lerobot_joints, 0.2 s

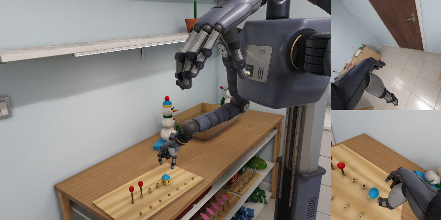R joints -24 18 -10 112 -24 -69 87, 354 -313 862, 15 8 -98, 51 -86 1, 34, tips 15 13 124, 15 80 125, 6 44 74, -10 40 66, -22 39 60. L joints 89 72 -49 114 82 -98 37, 471 351 1398, 0 0 -100, -100 0 0, 96, tips 15 12 123, 21 -106 124, 4 -106 125, -13 -107 122, -28 -104 102. Torso joints 894. Camera 694 764 1489, -29 -91 -30, -95 32 -5
{"right_j1.pos": -23.7, "right_j2.pos": 18.5, "right_j3.pos": -10.1, "right_j4.pos": 111.8, "right_j5.pos": -23.8, "right_j6.pos": -68.8, "right_j7.pos": 86.9, "right_grip.pos": 35, "right_thumb_x.pos": 15.3, "right_thumb_y.pos": 13.2, "right_thumb_z.pos": 124.3, "right_index_x.pos": 15.1, "right_index_y.pos": 80.4, "right_index_z.pos": 125.1, "right_middle_x.pos": 6.1, "right_middle_y.pos": 43.7, "right_middle_z.pos": 74.0, "right_ring_x.pos": -9.9, "right_ring_y.pos": 40.0, "right_ring_z.pos": 66.1, "right_little_x.pos": -21.7, "right_little_y.pos": 39.4, "right_little_z.pos": 59.6, "left_j1.pos": 89.2, "left_j2.pos": 72.2, "left_j3.pos": -49.3, "left_j4.pos": 113.7, "left_j5.pos": 81.8, "left_j6.pos": -98.2, "left_j7.pos": 37.0, "left_grip.pos": 100, "left_thumb_x.pos": 15.1, "left_thumb_y.pos": 12.0, "left_thumb_z.pos": 123.1, "left_index_x.pos": 21.1, "left_index_y.pos": -105.7, "left_index_z.pos": 124.2, "left_middle_x.pos": 4.0, "left_middle_y.pos": -106.2, "left_middle_z.pos": 125.3, "left_ring_x.pos": -12.5, "left_ring_y.pos": -106.9, "left_ring_z.pos": 121.5, "left_little_x.pos": -28.1, "left_little_y.pos": -104.4, "left_little_z.pos": 102.2, "t1.pos": 893.9}

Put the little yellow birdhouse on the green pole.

{"right_j1.pos": -22.5, "right_j2.pos": 16.6, "right_j3.pos": -11.4, "right_j4.pos": 109.2, "right_j5.pos": -25.8, "right_j6.pos": -67.4, "right_j7.pos": 90.2, "right_grip.pos": 35, "right_thumb_x.pos": 15.3, "right_thumb_y.pos": 13.2, "right_thumb_z.pos": 124.3, "right_index_x.pos": 15.3, "right_index_y.pos": 80.1, "right_index_z.pos": 125.3, "right_middle_x.pos": 6.3, "right_middle_y.pos": 43.7, "right_middle_z.pos": 73.7, "right_ring_x.pos": -9.9, "right_ring_y.pos": 40.0, "right_ring_z.pos": 65.8, "right_little_x.pos": -21.3, "right_little_y.pos": 39.4, "right_little_z.pos": 58.9, "left_j1.pos": 89.2, "left_j2.pos": 72.2, "left_j3.pos": -49.3, "left_j4.pos": 113.9, "left_j5.pos": 81.7, "left_j6.pos": -98.2, "left_j7.pos": 37.1, "left_grip.pos": 100, "left_thumb_x.pos": 15.1, "left_thumb_y.pos": 12.0, "left_thumb_z.pos": 123.1, "left_index_x.pos": 21.1, "left_index_y.pos": -105.7, "left_index_z.pos": 124.2, "left_middle_x.pos": 4.0, "left_middle_y.pos": -106.2, "left_middle_z.pos": 125.3, "left_ring_x.pos": -12.5, "left_ring_y.pos": -106.9, "left_ring_z.pos": 121.5, "left_little_x.pos": -28.1, "left_little_y.pos": -104.4, "left_little_z.pos": 102.2, "t1.pos": 894.5}
